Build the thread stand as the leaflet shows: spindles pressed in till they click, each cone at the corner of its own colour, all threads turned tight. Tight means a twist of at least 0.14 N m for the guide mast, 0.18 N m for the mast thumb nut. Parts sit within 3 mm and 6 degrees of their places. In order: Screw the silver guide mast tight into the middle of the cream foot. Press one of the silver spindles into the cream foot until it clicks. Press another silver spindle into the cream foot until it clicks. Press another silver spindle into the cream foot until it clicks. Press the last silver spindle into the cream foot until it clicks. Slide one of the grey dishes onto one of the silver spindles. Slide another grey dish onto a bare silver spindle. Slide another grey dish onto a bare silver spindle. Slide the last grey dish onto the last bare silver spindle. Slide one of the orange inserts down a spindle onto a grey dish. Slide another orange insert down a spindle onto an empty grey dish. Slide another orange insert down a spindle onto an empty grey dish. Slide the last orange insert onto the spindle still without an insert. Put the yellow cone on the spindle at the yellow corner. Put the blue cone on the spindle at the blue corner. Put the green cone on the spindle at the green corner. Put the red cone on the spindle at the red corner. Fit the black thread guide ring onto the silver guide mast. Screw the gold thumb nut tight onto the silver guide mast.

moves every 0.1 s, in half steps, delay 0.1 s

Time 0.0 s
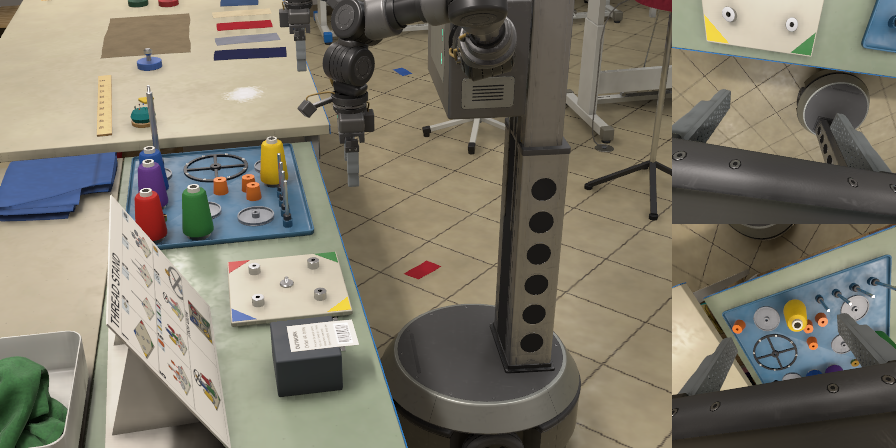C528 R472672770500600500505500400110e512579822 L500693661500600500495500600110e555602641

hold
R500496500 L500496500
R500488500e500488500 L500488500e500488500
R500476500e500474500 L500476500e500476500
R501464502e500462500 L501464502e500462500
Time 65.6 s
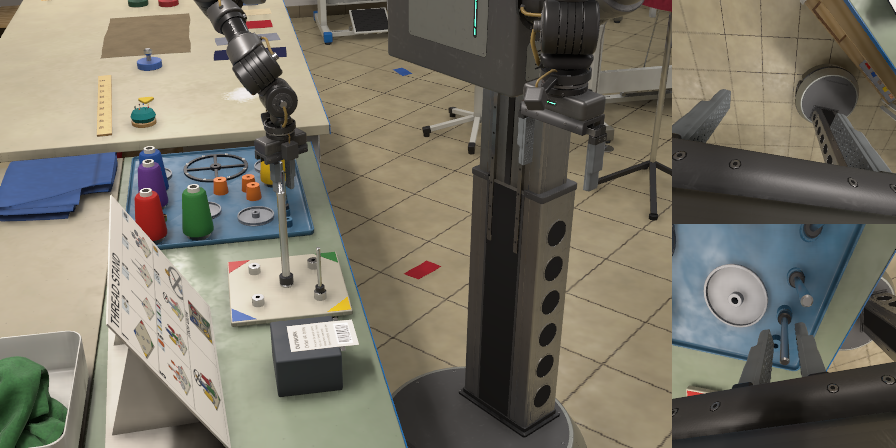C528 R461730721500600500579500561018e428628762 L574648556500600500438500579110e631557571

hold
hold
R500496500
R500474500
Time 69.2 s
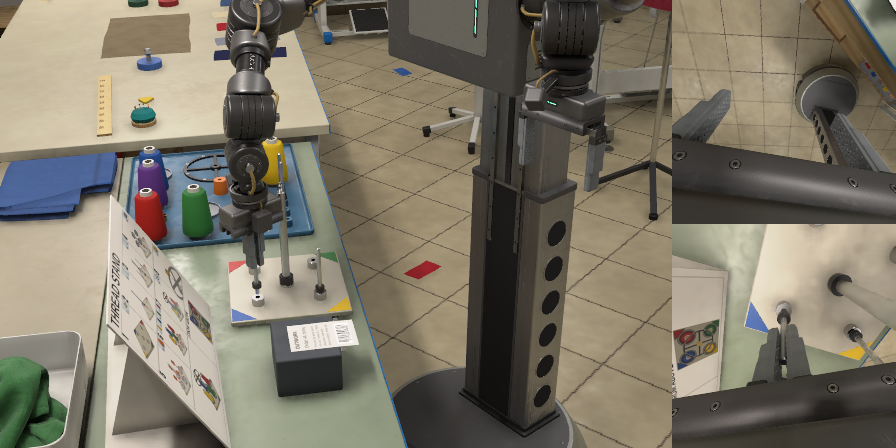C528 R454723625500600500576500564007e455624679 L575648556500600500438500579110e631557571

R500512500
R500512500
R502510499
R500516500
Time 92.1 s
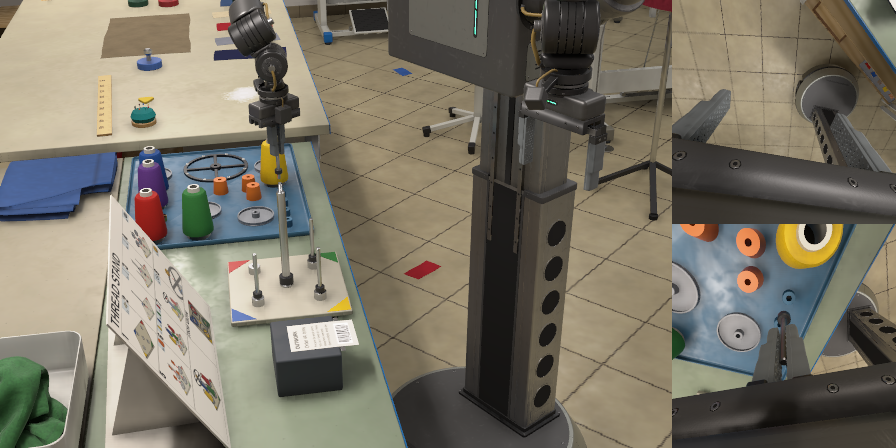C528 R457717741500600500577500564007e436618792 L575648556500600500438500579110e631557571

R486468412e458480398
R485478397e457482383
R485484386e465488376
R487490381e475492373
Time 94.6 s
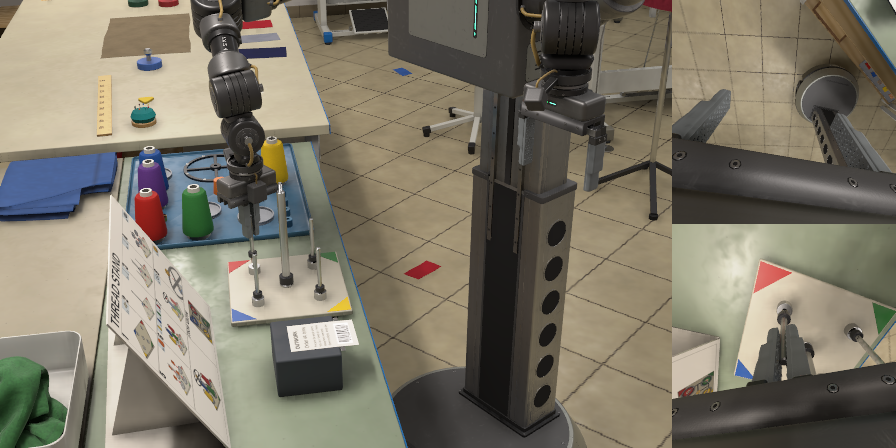C528 R449723655500600500577500564007e435623706 L574648556500600500438500579110e631557571

R501512502
R500512500
R498512501
R498512501
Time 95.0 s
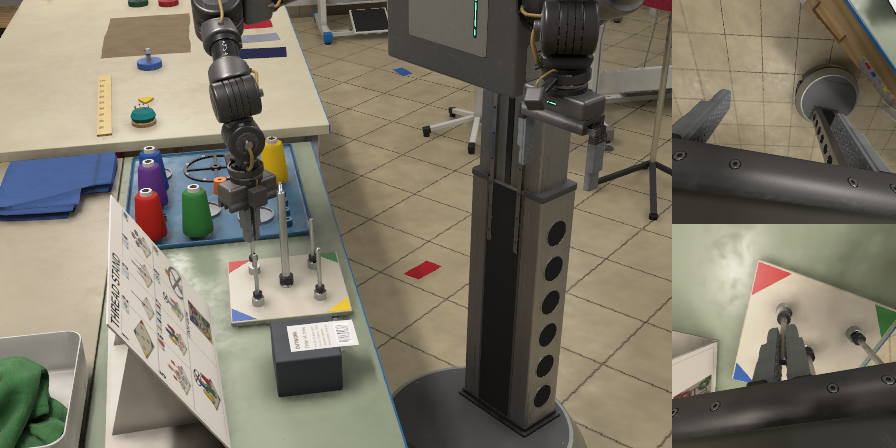C528 R449726655500600500577500564007e436625705 L574648556500600500438500579110e631557571

R498512501
R501512502
R501512502
R498514501
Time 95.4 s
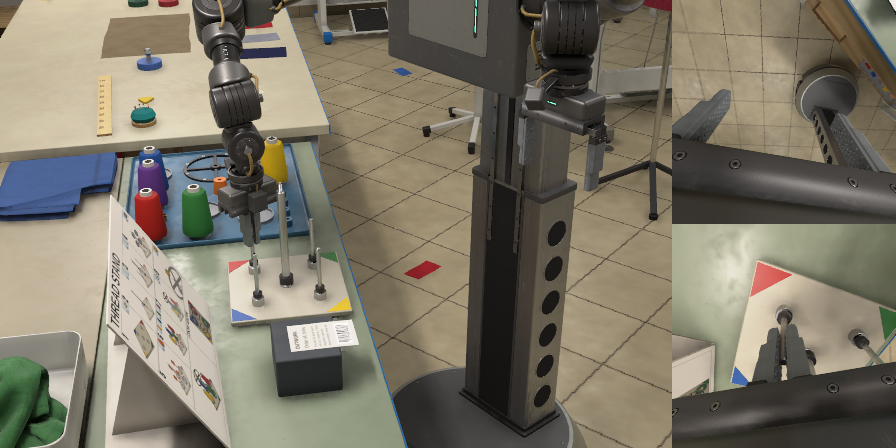C528 R449728655500600500577500564007e436627705 L575648556500600500438500579110e631557571

R498518501
R498522501
R497502499
R498500501
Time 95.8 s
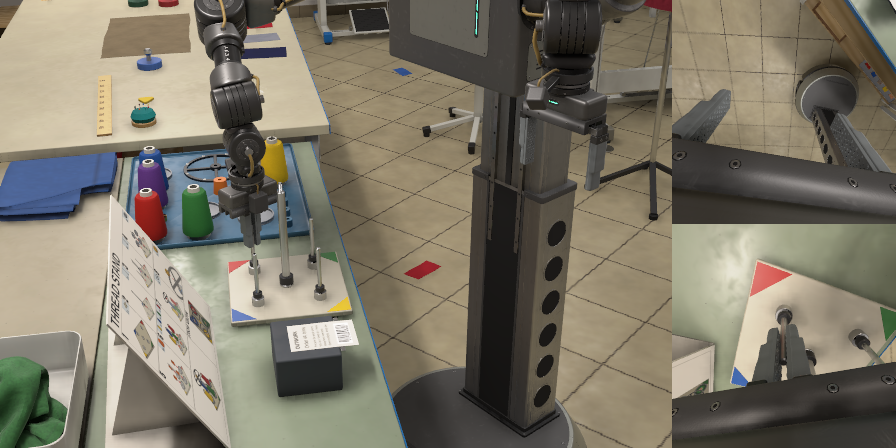C528 R449728655500600500577500564007e436627705 L575648556500600500438500579110e631557571

hold
hold
hold
hold
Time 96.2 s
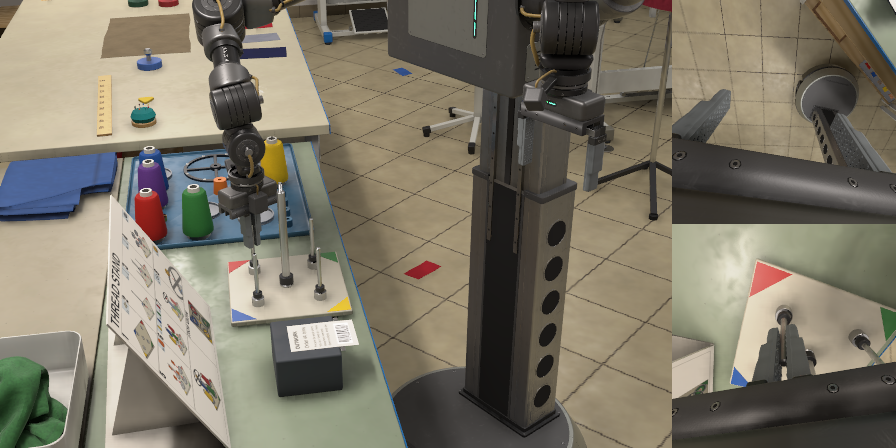C528 R449729655500600500577500564007e436627705 L574648556500600500438500579110e631557571

hold
R498498501
hold
hold
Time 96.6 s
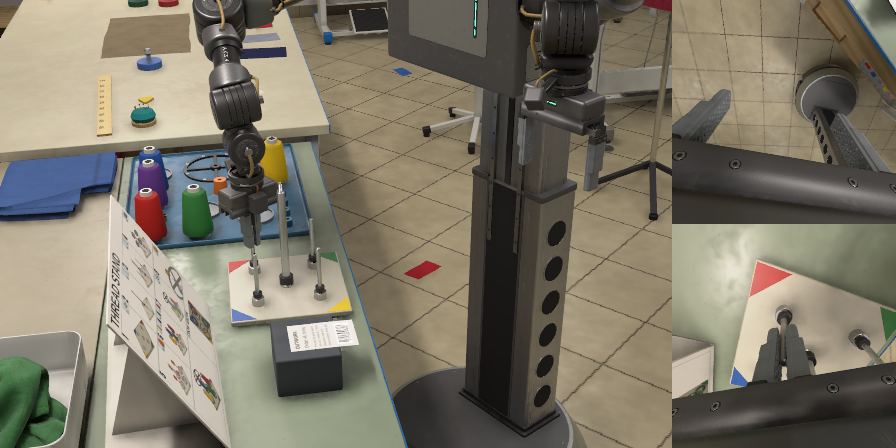C528 R449729655500600500577500564007e436627705 L574648556500600500438500579110e631557571

R498496501
hold
hold
R500500500
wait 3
R500500500500500500523
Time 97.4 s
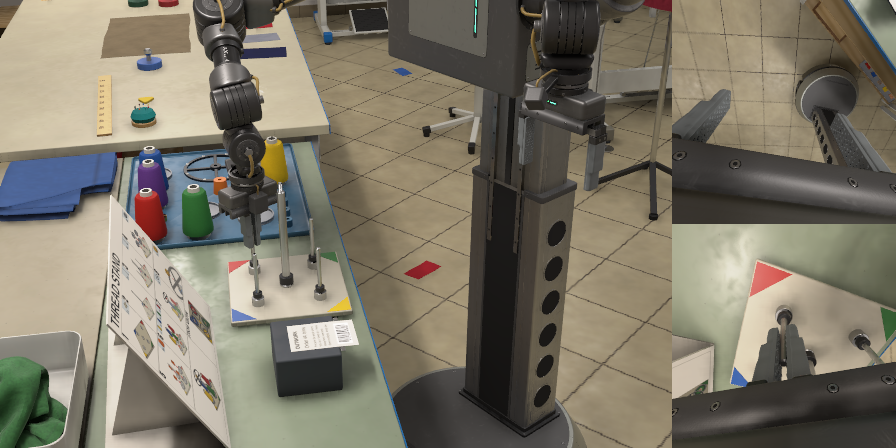C528 R449729655500600500577500564007e436627705 L575648556500600500438500579110e631557571

hold
hold
hold
R501488502
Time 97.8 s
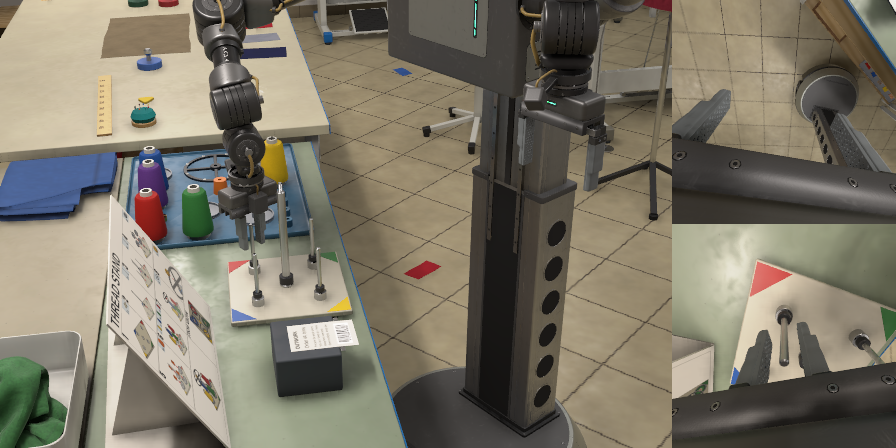C528 R449729655500600500577500564030e436627705 L574648556500600500438500579110e631557571

R499460503
R497432503500498500500
R499416507500492500500
R501420517500484500500
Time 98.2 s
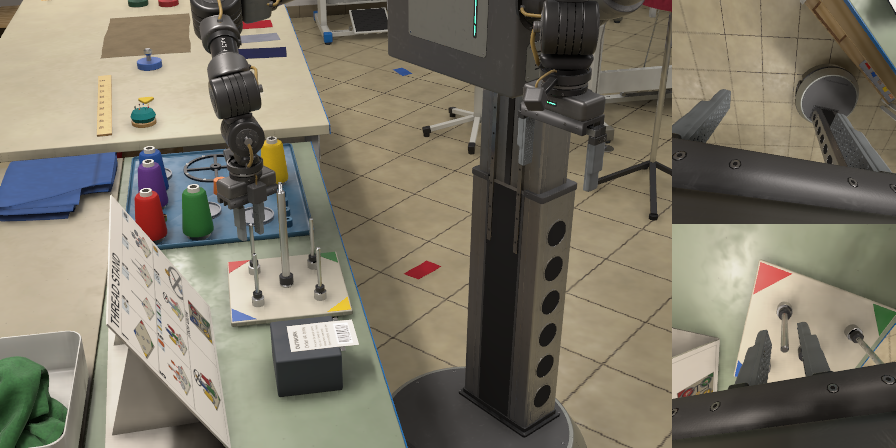C528 R449721655500600500576500564030e435622706 L574648556500600500438500579110e631557571

R497436534502476499500
R496462550502472499506
R494486562502468499500e480478550
R496506570500464500500e481490552
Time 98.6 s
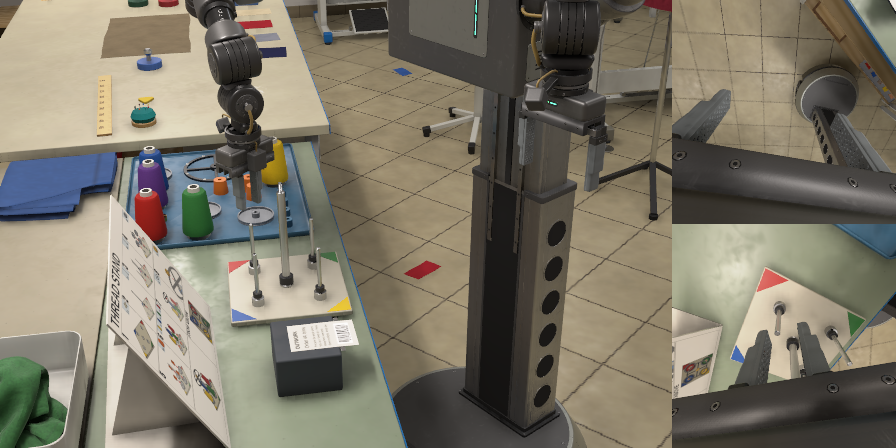C528 R449708661500600500566500575030e431613713 L575648556500600500438500579110e631557571

R494520570500460500500
R495530568500460500500
R496534565500460500500
R496534561500460500500
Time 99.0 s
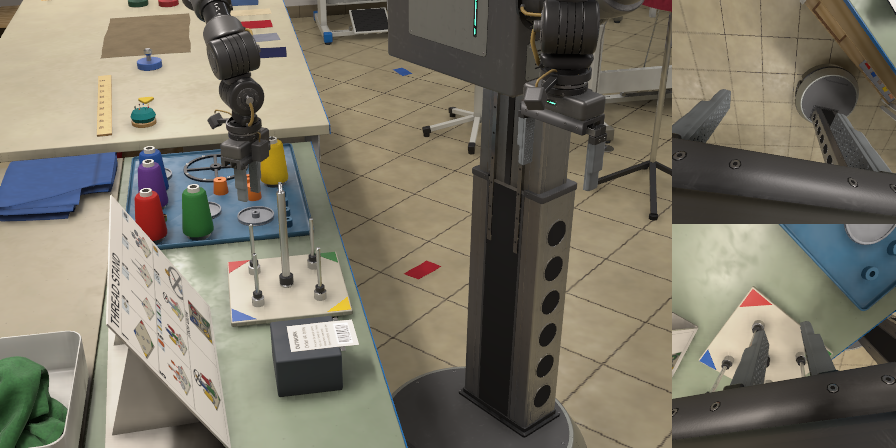C528 R447711675499600500543500590036e427613724 L574648556500600500438500579110e631557571

R496536561500460500500
R495538559500460500500
R495538559500458500500
R496536561500458500500
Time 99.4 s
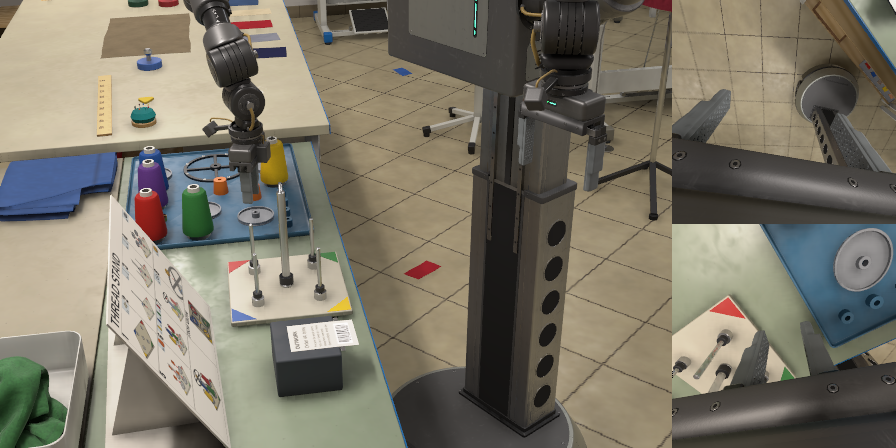C528 R446719688499600500516500599036e426617735 L574648556500600500438500579110e631557571

R496536561500460500500e498510545
R495536563500460500500e499512548
R496538565500460500500e501518556
R496538570500460500500e506532569
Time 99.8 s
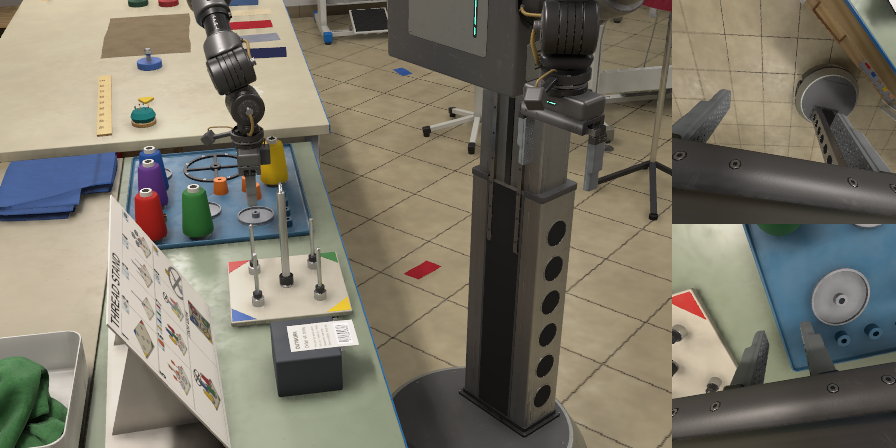C528 R446726700500600500486500599036e425620745 L574648556500600500438500579110e631557571

R495540572500460500500e510534577
R494540570500464500500
R496534554500472500500
R497524538500480500500
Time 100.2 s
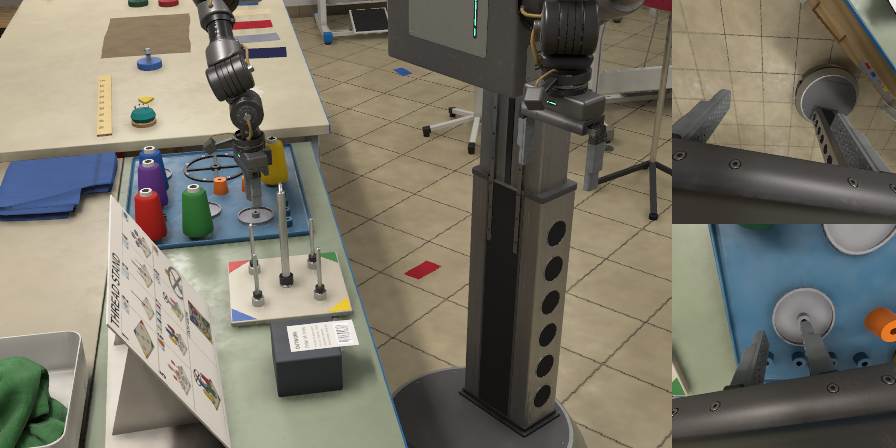C528 R445735714500600500460500591036e427626759 L574648556500600500438500579110e631557571

R499510518
hold
hold
R500500500
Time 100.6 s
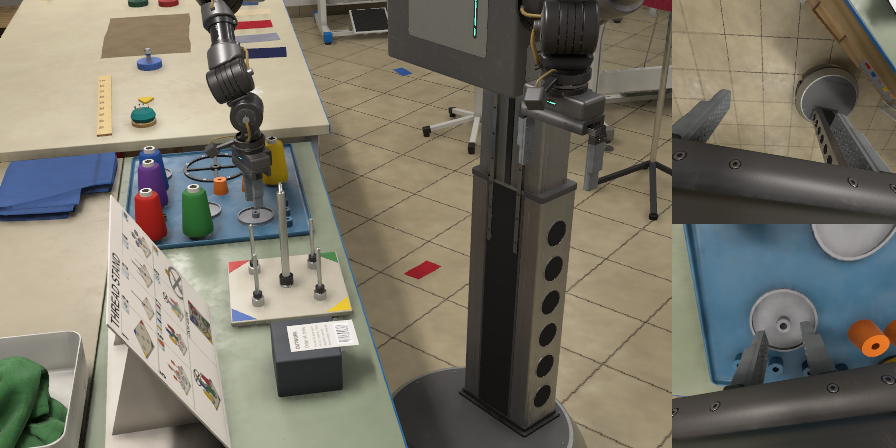C528 R444738719500600500451500587036e428627763 L574648556500600500438500579110e631557571

R500506500
R502522499
R502532499
R502534499
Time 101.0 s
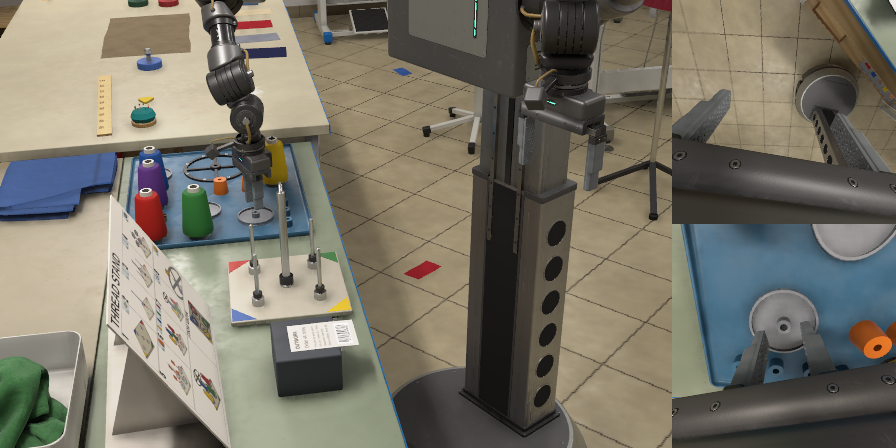C528 R444739719500600500452500588036e428628763 L574648556500600500438500579110e631557571

R500528500
R500518500
R500508500
hold
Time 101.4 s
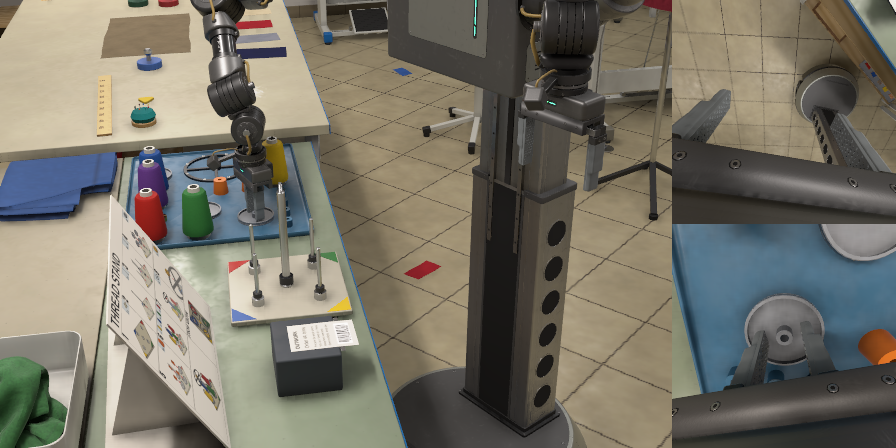C528 R444745719500600500452500588036e428632761 L574648556500600500438500579110e631557571

R500500500
R500500500500500500464
hold
hold
hold
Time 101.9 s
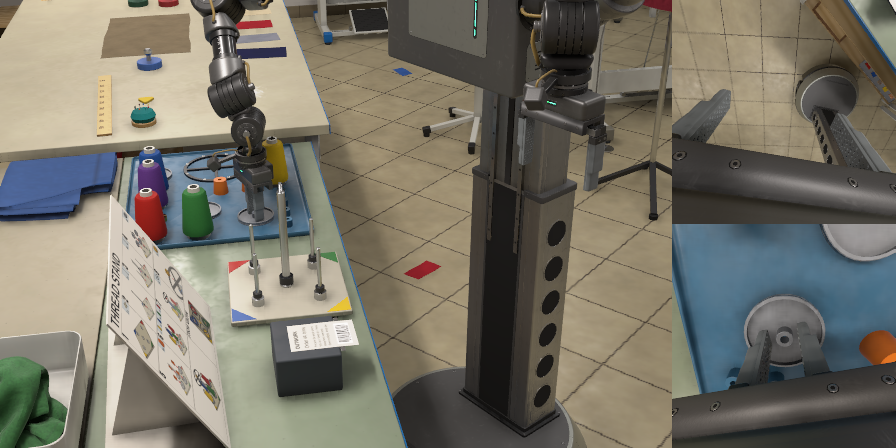C528 R444746719500600500452500588022e428633761 L574648556500600500438500579110e631557571

hold
hold
R501494497
R504476494
R509458481500498500500
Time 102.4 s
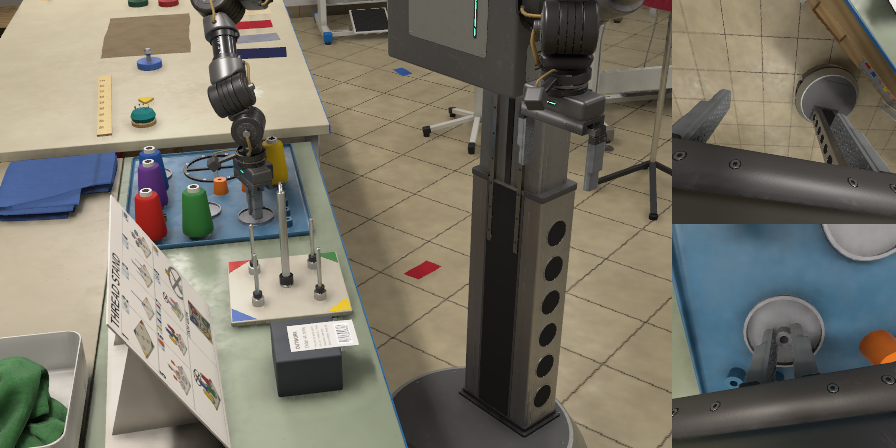C528 R445745719500600500452500588017e428632761 L574648556500600500438500579110e631557571

R519442454
R529436432501496502500e485466432
R537432414501494502500
R541436410502494499500
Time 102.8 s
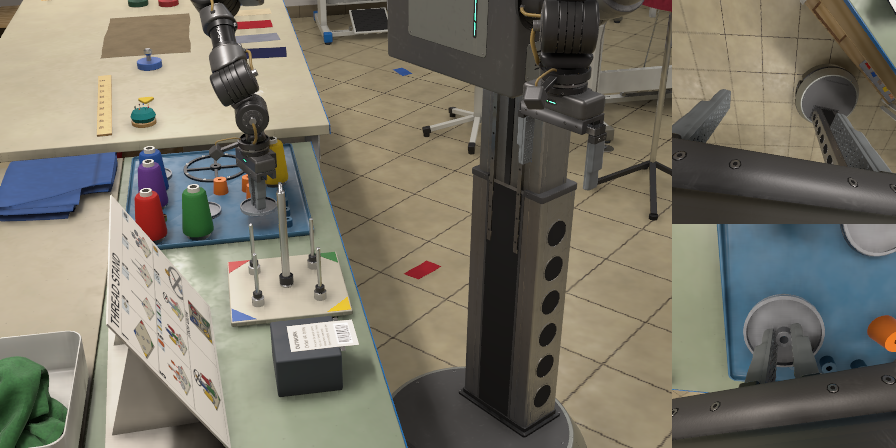C528 R448735711499600499450500587017e426627755 L574648556500600500438500579110e631557571

R544440406502494499500
R547444407500494500500
R549446407500494500500e514464387
R552448405500494500500
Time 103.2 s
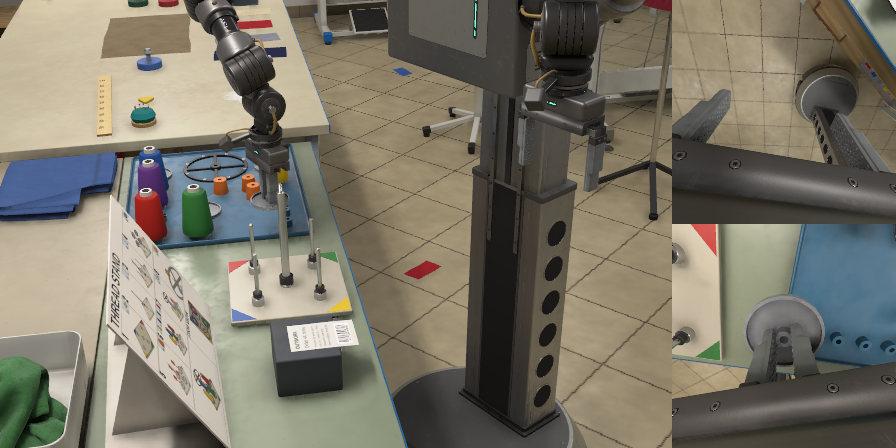C528 R457722692499600500447500584017e426621734 L574648556500600500438500579110e631557571

R557454405502494499500
R560460404499494498500
R563468405500494500500
R566476407500494500500
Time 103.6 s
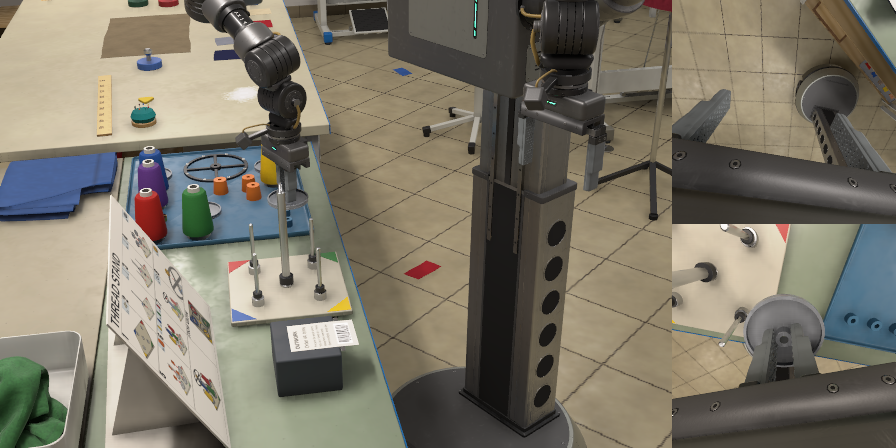C528 R468712672499600500443500582017e432615711 L574648556500600500438500579110e631557571

R568486407500494500500
R561496405500494500500e562498407
R547506409500494500500e559504421
R529510413497494499500e551506438
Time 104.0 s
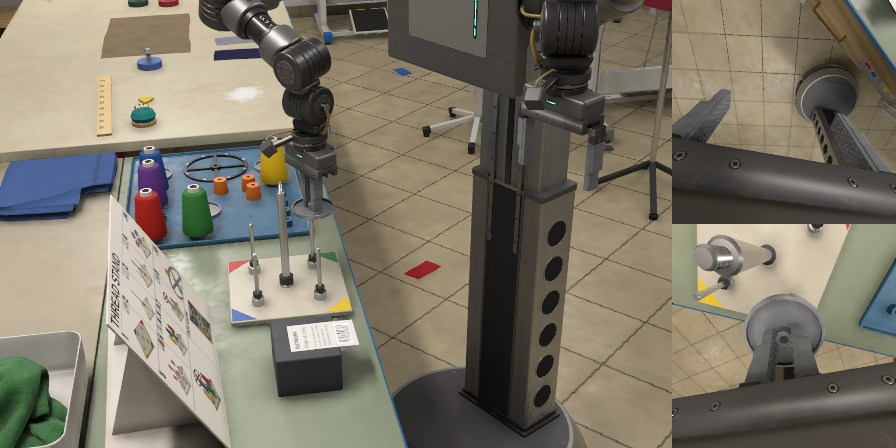C528 R482709653499600501440499580017e443614690 L574648556500600500438500579110e631557571

R508516414497496499500
R491516421
R485514437498498501500
R486510458
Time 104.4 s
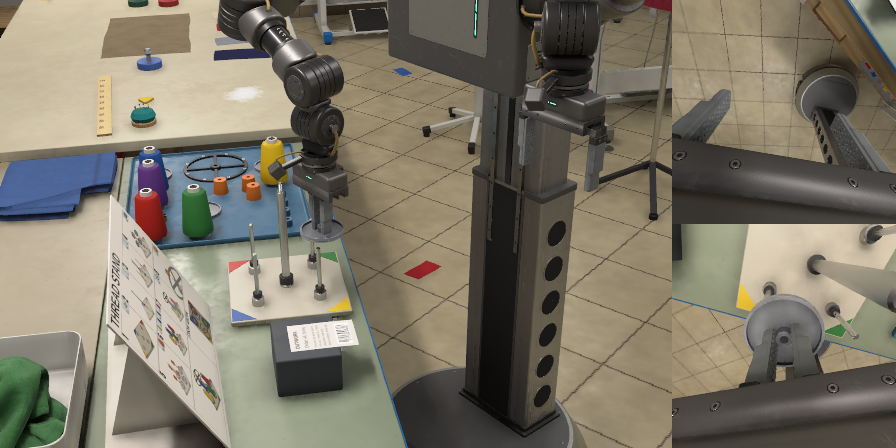C528 R485712635500600500437500578017e453615679 L575648556500600500438500579110e631557571

R491506480
hold
hold
hold
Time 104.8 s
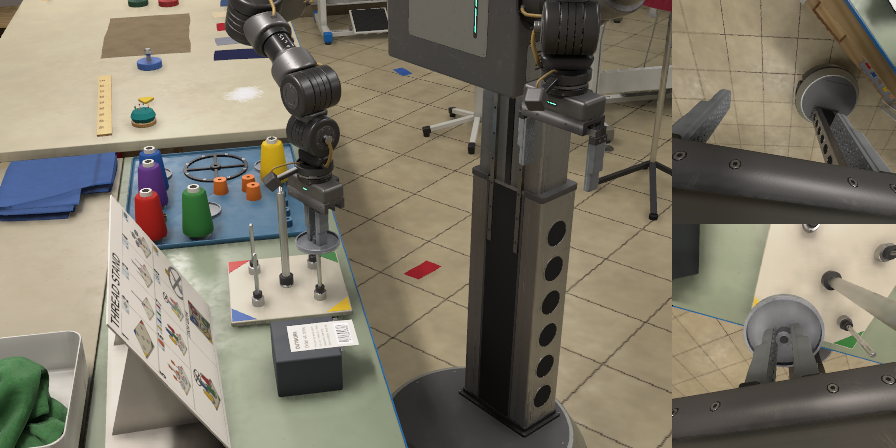C528 R483713629499600500437500577017e456616676 L575648556500600500438500579110e631557571

hold
R500504500
R500508500
R500514500
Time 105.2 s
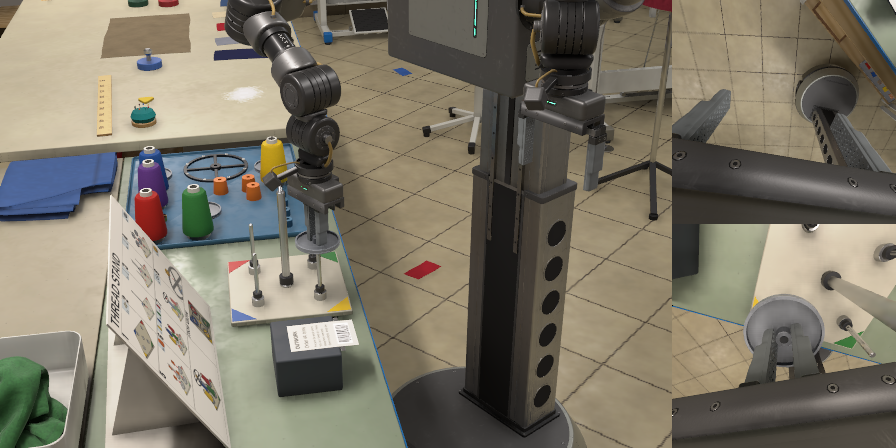C528 R483714629499600499437500577017e456617677 L574648556500600500438500579110e631557571

R500522500
R501542502
R498562501
R500574500
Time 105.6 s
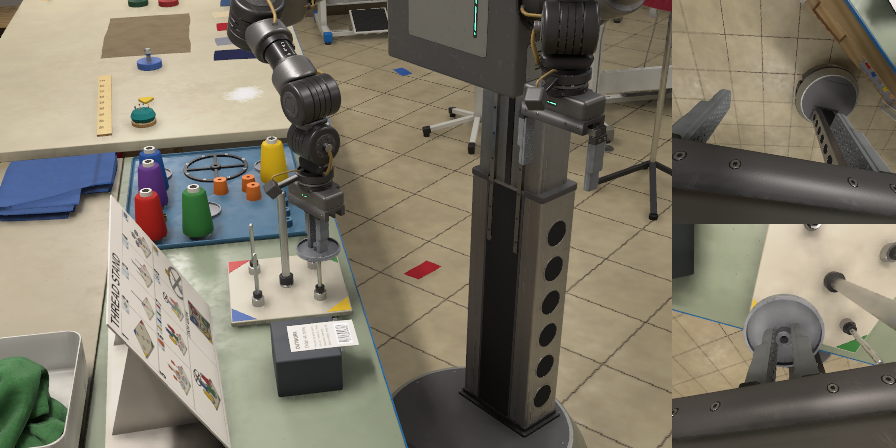C528 R483719629499600500437500577017e457620676 L575648556500600500438500579110e631557571

R500572500
R500558500
R498540501
R500522500
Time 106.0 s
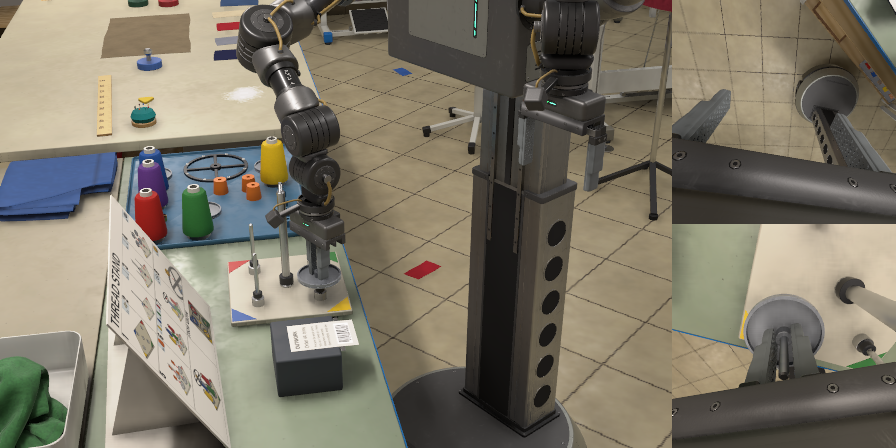C528 R483733629500600500437500577017e461631676 L574648556500600500438500579110e631557571

R501512502500500500519
hold
hold
hold
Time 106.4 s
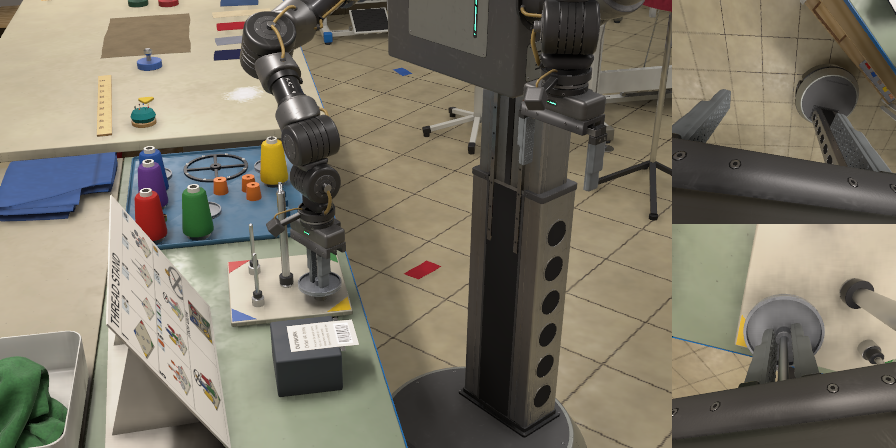C528 R483736629500600500437500577023e462633676 L574648556500600500438500579110e631557571

hold
hold
R498500501
hold
hold
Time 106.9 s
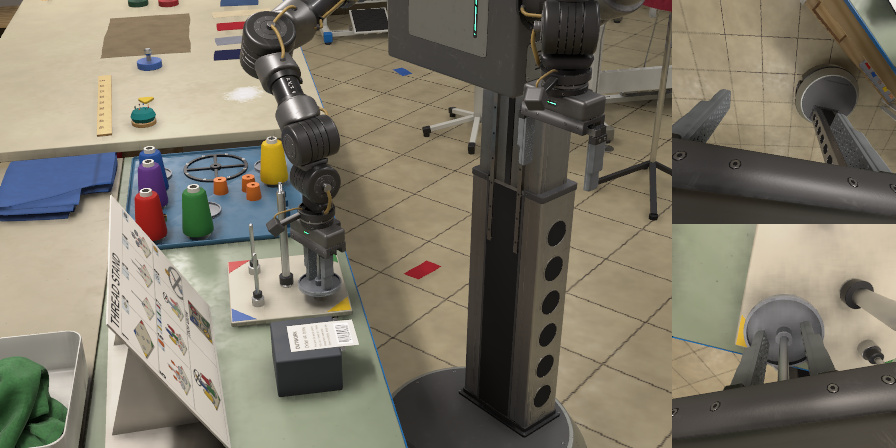C528 R483736629500600500437500577036e462633676 L575648556500600500438500579110e631557571

hold
R500472500
R500440500
R500410500
R502400504e478424501
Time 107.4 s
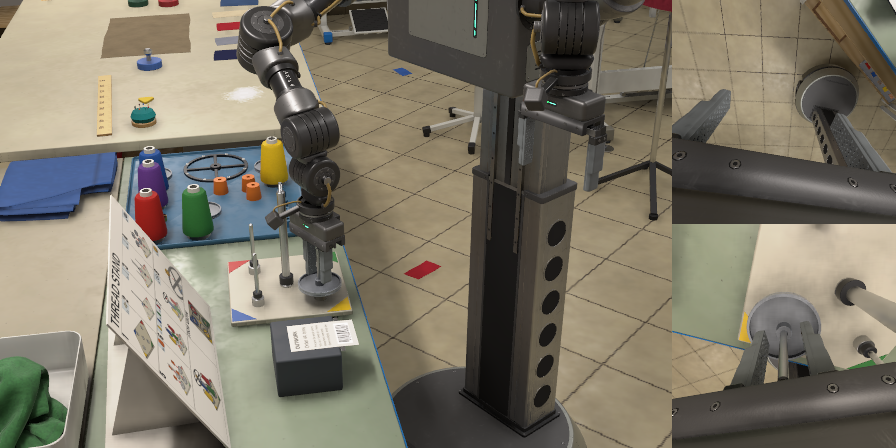C528 R483733629499600500437500577036e460629676 L574648556500600500438500579110e631557571

R501402508
R502416519
R500434539
R495448559502498499500
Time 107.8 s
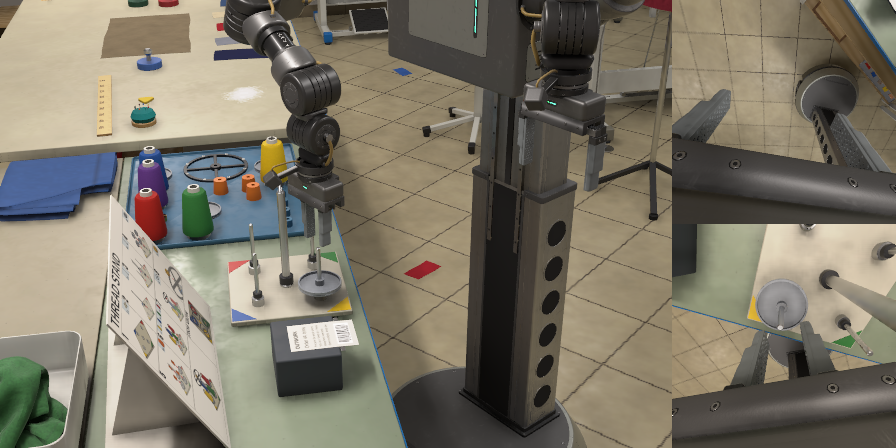C528 R483712631499600499437500577036e455615678 L575648556500600500438500579110e631557571

R484464577
R472478585
R460496592
R448508595
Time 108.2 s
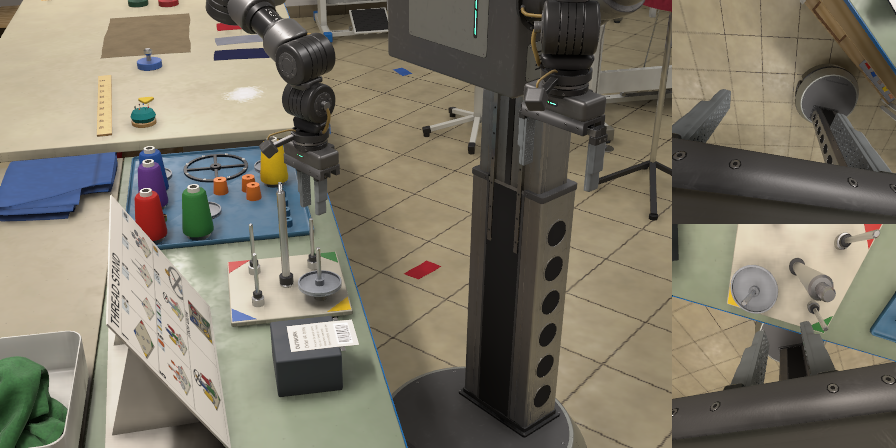C528 R480703645499600500436500577036e445609688 L575648556500600500438500579110e631557571

R439518595
R433524591e450510594
R429530588e454510599
R429534588e462512598
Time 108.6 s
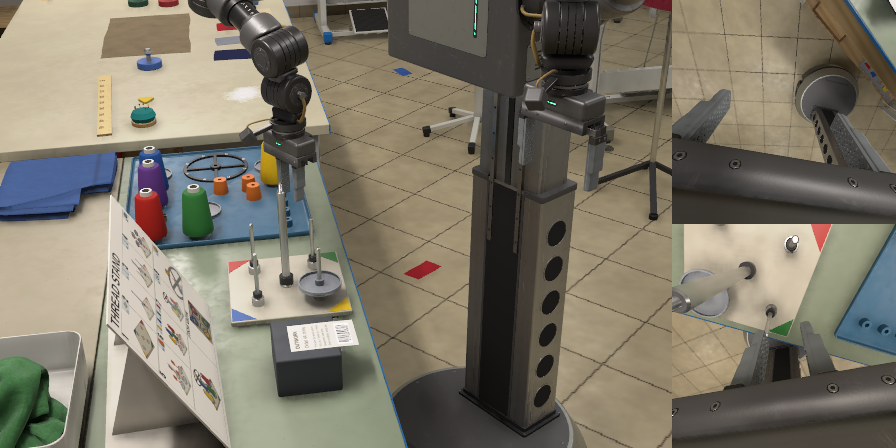C528 R470705662500600500436500577036e434610706 L574648556500600500438500579110e631557571

R429536586
R427534582
R425540583
R426538581
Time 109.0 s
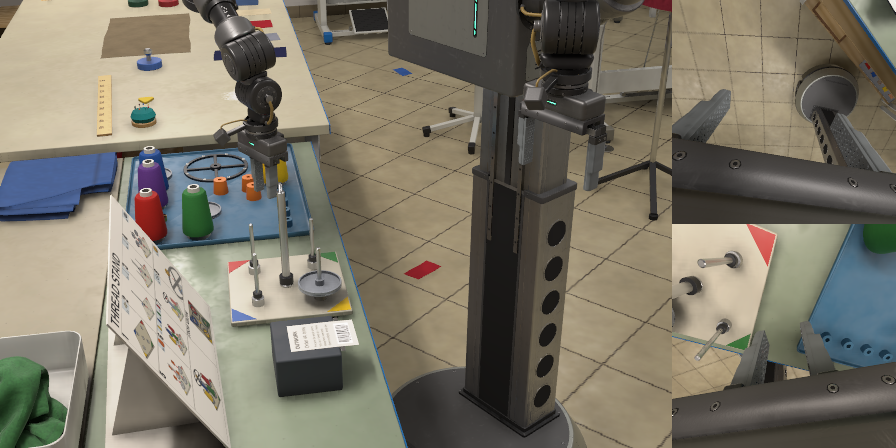C528 R453713682500600500436500577036e427614727 L574648556500600500438500579110e631557571

R424540581
R425538579e497510587
R426538581e500506581
R429538582
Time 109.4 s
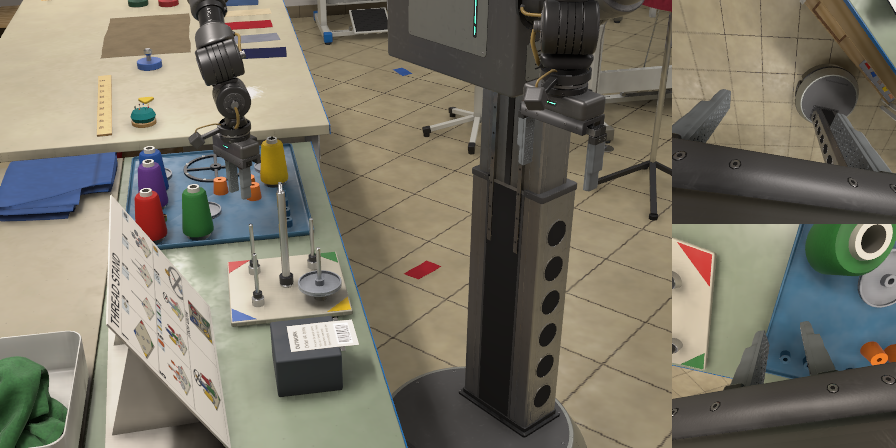C528 R438722698500600500436500577036e425617747 L574648556500600500438500579110e631557571

R430540583
R431540581
R434540579e513528560
R444538571
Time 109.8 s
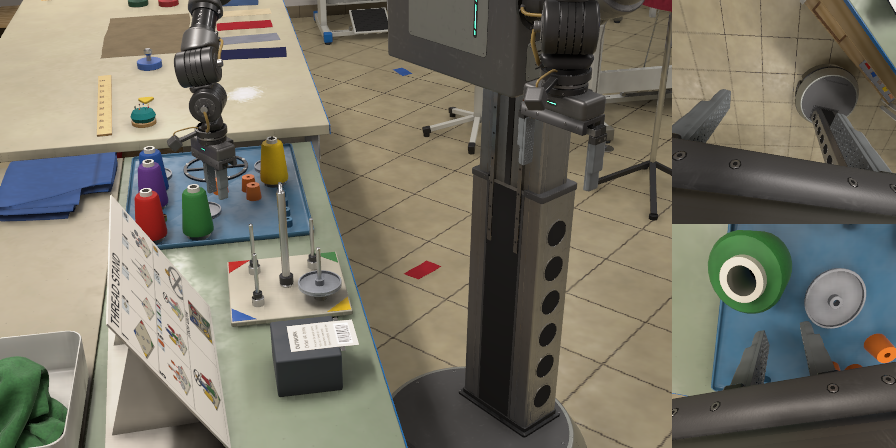C528 R425729713500600500436500577036e426620761 L574648556500600500438500579110e631557571

R460534553
R473528534
R487516515
hold
